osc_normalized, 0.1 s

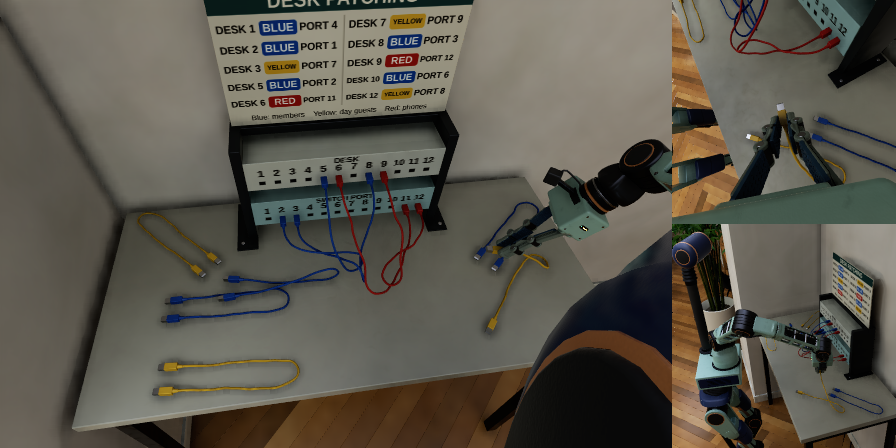R 502 -116 155, 6 51 -86, 99 -11 0, 13. Base. Camera -2 252 820, 64 -1 -77, 1 -100 2

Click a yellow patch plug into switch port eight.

[0.050, 0.039, 0.034, 0.006, 0.002, -0.116, 0.91, 0.000, 0.000, 0.000]
